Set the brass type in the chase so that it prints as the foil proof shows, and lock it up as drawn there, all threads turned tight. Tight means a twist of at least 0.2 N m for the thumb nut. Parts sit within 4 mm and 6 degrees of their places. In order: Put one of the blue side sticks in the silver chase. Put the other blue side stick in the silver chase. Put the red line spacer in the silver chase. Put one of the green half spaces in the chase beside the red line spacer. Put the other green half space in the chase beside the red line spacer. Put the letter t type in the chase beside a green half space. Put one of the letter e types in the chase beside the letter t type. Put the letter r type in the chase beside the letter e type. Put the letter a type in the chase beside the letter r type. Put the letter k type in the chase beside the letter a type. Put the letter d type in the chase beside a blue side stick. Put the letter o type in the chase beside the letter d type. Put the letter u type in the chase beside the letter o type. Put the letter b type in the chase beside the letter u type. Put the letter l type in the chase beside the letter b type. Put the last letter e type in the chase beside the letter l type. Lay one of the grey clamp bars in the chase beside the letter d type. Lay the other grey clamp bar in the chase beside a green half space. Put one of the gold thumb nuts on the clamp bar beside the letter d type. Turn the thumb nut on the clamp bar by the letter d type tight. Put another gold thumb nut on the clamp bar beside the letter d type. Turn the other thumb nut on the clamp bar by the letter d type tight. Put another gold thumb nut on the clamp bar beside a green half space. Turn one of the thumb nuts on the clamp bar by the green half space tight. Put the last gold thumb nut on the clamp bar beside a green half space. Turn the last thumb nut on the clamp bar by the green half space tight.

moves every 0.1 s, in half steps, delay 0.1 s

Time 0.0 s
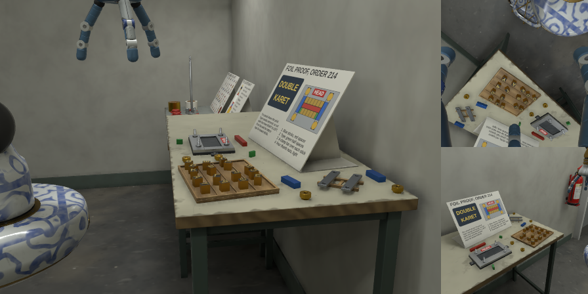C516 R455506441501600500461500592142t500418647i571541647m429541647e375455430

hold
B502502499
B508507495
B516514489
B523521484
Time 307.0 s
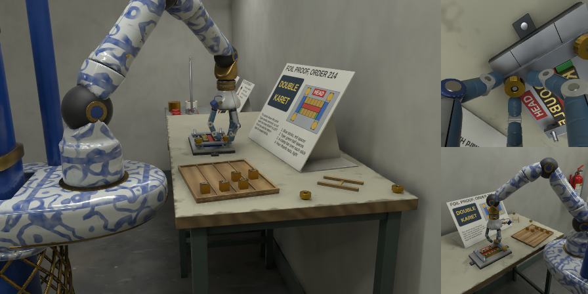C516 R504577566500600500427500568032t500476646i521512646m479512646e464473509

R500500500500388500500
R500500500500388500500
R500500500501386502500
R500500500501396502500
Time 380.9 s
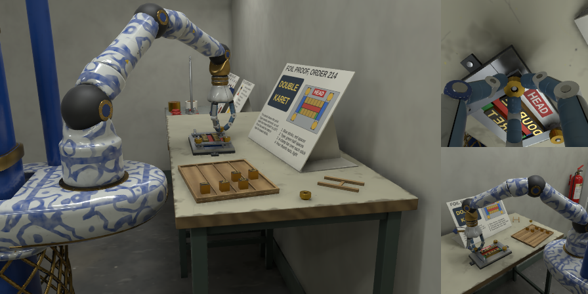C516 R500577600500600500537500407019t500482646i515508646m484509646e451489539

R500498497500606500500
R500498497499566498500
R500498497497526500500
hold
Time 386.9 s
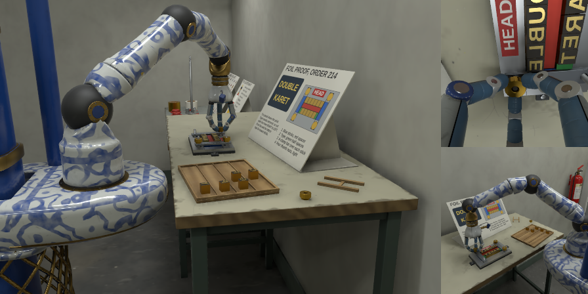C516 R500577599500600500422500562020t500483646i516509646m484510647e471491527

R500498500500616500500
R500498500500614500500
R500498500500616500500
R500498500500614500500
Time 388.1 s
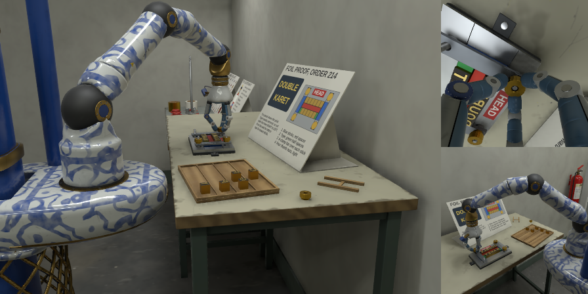C516 R500577599500600500600500505020t500483647i516508646m485509646e459489534

R502498499500614497500
R502498499499614498500
R502498499500616500500
R503500498500616500500
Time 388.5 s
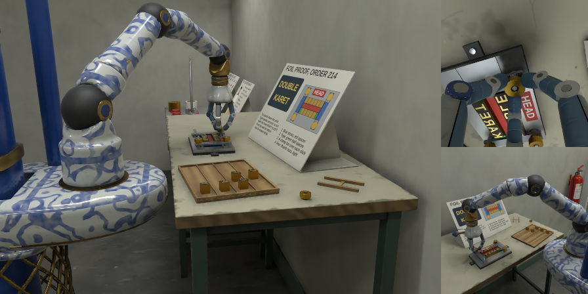C516 R500578600500600500562500421020t500483647i516508646m484509647e453489537

R503498498499614498500
R502498499499616498500
R502498499499608498500
R502498496500568500500
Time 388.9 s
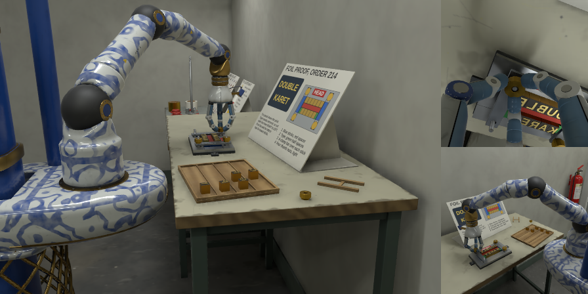C516 R500578600500600500485500401020t500483647i515509646m484509647e449490540

Rm514493493
hold
hold
R500498500500500500500
hold
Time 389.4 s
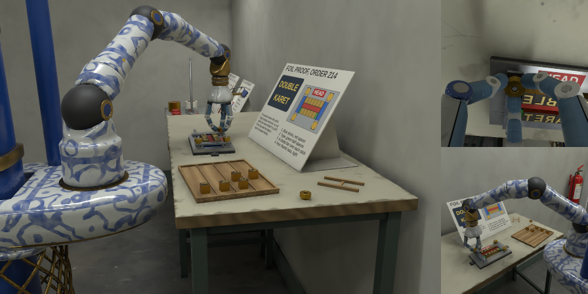C516 R500578600500600501473501404020t500483647i515509646m484509647e449490540

hold
hold
R500498497500496500500t500507497i492495496m509495496
R502498496499494498500t500501499i498499499m502499499
R502498496499492498500t500499500i501500500m499501500
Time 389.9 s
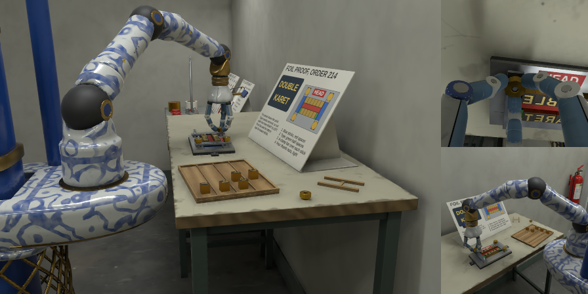C516 R500578600500600501475501403020t500482647i515509646m484509647e449490540

R502498499500486500500t500499500i501501500m499501500
R502500499500468500500t500499500i502501500m499501500
R502500499500448500500t500498500i502502500m499502500
R499500498500420500500t500495499i504502500m497503499
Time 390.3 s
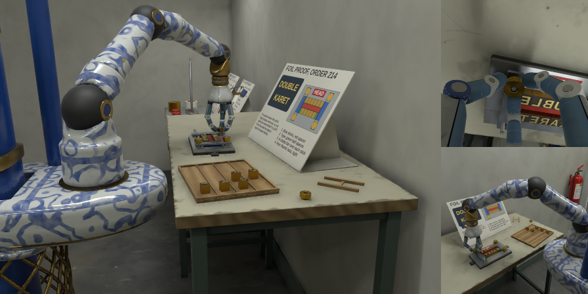C516 R500577599500600500487500401024t500480647i517509646m481510647e449490540

R497500500500396500500m497502499
R500498500500386500500m498501499
R500498500501384502500t500499500i501501500
R500500500501382502500i501501500
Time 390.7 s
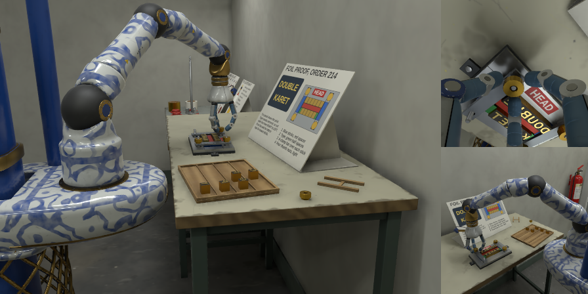C516 R500577599501600500553500415032t500476646i520511646m479512646e453489537

R500500500500384500500
R500500500500382500500
R500498500500384500500
R500498500500386500500
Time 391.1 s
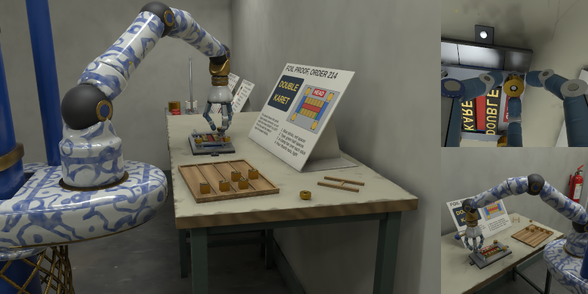C516 R500578599500600500600500496033t500475646i521512646m479512646e458488534

R499500498498384501500
R499500498498384501500
R500500500501382502500
R500500500501384502500
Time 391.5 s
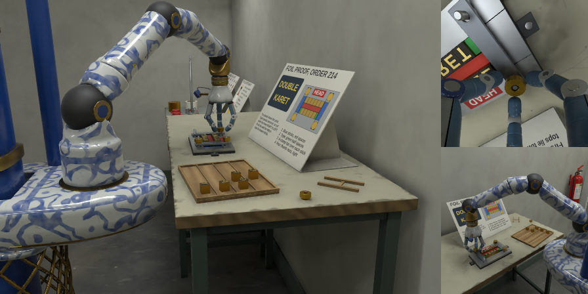C516 R500577599500600500569500573033t500475646i521512646m479512646e463489531

R500500500500382500500
R500500500500382500500
R500500500500384500500
R500498500500384500500
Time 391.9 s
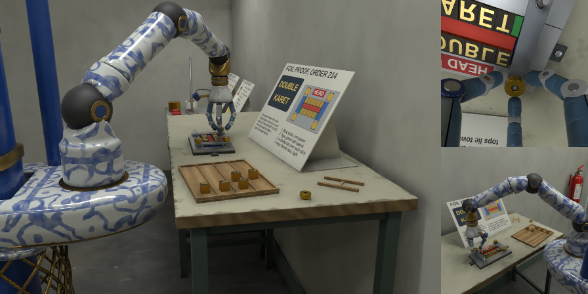C516 R500578599500600500490500599033t500475646i521512646m479512646e468490529

R500498500500384500500
R500500500498382501500
R500500500498382501500
R500500500500384500500
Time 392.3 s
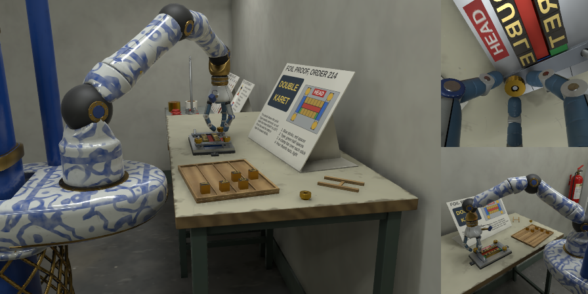C516 R500577599500600500425500566033t500475646i521512646m479512646e471491527

R499500498500384500500
R499500498501384502500
R500500500501384502500
R500498500500382500500
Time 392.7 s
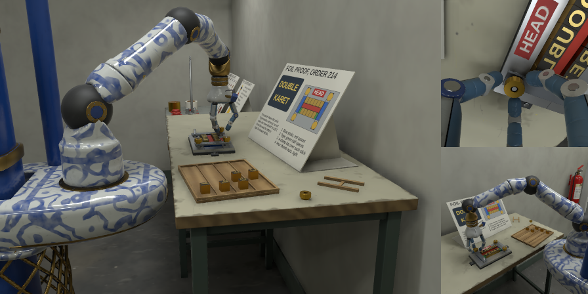C516 R500577599500600500403500476033t500475646i521512646m479512646e476494524

R500500500500390500500
R500500500500432500500
R500500500500474500500
hold
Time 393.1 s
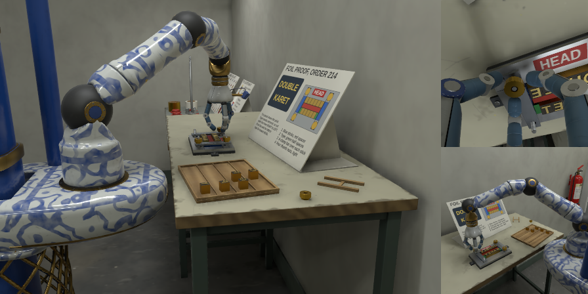C516 R500577599500600500435500424033t500475646i521512646m479512646e479496523

hold
R502500499500506500500t500502500i498499500m501499500
R500498500500510500500t500504500i496498500m503498500
R500498500500518500500t500504500
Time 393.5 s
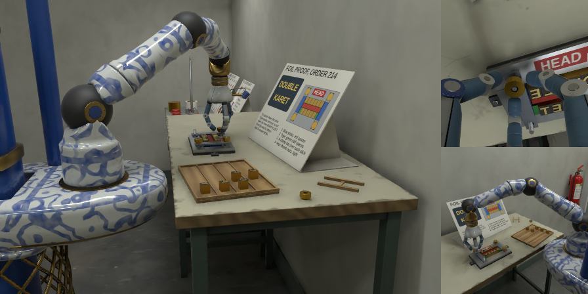C516 R500578599500600500435500424033t500476646i521512646m479512646e479496523

R499500498500526500500t500504500i496498500m504498500
R499500498500544500500t500504500i496498500m504498500
R500500500500562500500t500504500i496497500m504498500
R500498500502584499500t500499500i496497500m499500500
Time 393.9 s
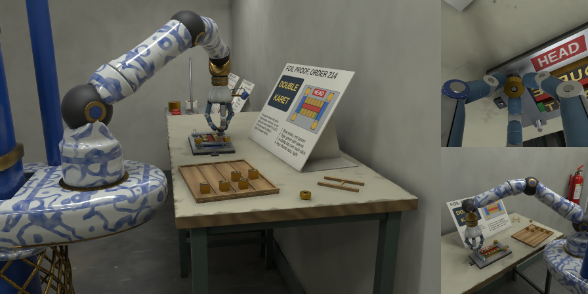C516 R500578599500600500421500439023t500481646i516510647m482511646e478495524

R500500500502604499500t500502499i497498499m502497499
R500500500500612500500t500506497i492496495m507494496
R500500500500616500500t500511496i487495493m513492494
R500498500500614500500t500510496i485495492m514491493
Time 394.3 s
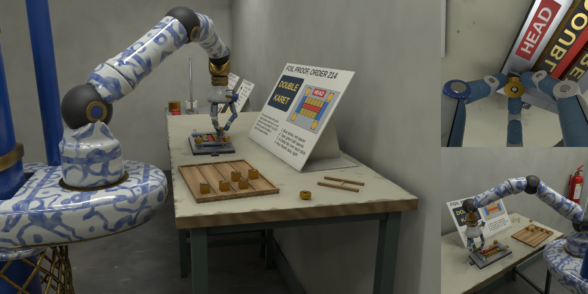C516 R500578599500600500401500515020t500482646i516507646m484510646e473492526

R500498500500614500500
R501498502500616500500i485496493
R501498502500614500500m512491493
R501498502500614500500i484497492
